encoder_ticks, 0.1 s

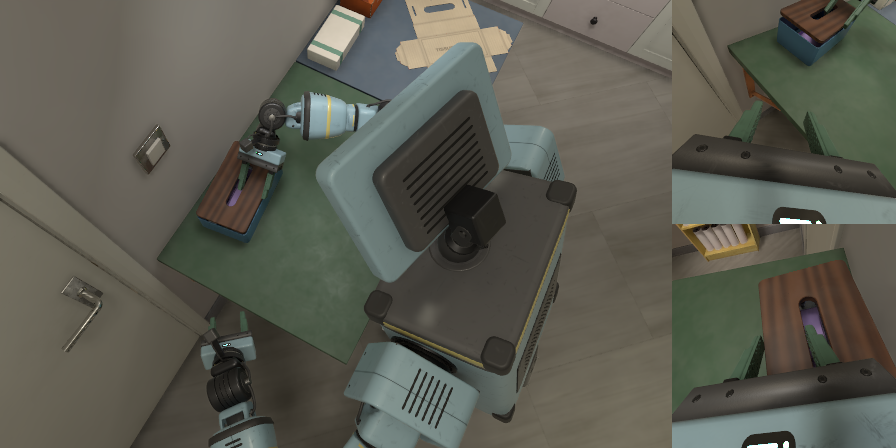R joints 77 20 -50 63 -85 77 -71, 587 -65 92, -8 74 -67, 99 11 0, 58. L joints 34 73 -32 123 -101 33 -16, 455 262 116, 51 -60 -61, -76 -64 -1, 59. Torso joints 452. Base. Camera 162 350 1302, 14 -33 -93, -89 -46 3
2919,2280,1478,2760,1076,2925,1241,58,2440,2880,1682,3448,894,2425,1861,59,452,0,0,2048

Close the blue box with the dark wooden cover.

2912,2277,1476,2754,1074,2918,1232,48,2440,2880,1682,3449,894,2425,1861,59,452,0,0,2048
